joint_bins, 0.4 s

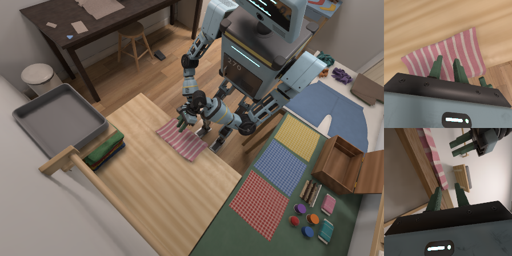R joints 32 24 -73 68 -118 -80 56, 411 -135 740, 87 21 45, -44 -11 89, 33. L joints 57 -3 -51 95 2 -98 22, 520 -32 852, 52 -3 -85, -43 -87 -23, 27. Torso joints 441. Base. Camera 879 252 1709, -42 -24 -87, -70 70 14

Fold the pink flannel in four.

131 121 127 111 122 117 137 82 145 95 150 62 138 149 144 63 128 128 128 128
